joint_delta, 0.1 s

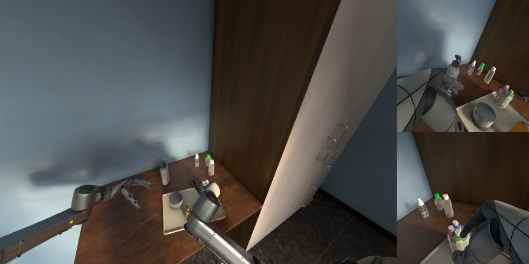R joints 7 14 -33 118 -31 -92 115, 571 -215 140, 60 22 -77, 32 -95 -2, 15, tips 15 29 134, 16 73 136, 7 47 79, -11 44 71. L joints 53 47 -80 73 -19 30 144, 650 71 143, -36 -73 -57, -90 44 0, 104, tips 9 10 133, 25 -112 135, 6 -113 135, -11 -113 131. Torso joints 787. Base. Camera 140 -31 742, 82 -31 -48, -35 -94 0

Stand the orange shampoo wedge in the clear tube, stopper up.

R467599493569630622415501t500500500i500500500m500500502r500500500 L500499500499500500500500 B500500500
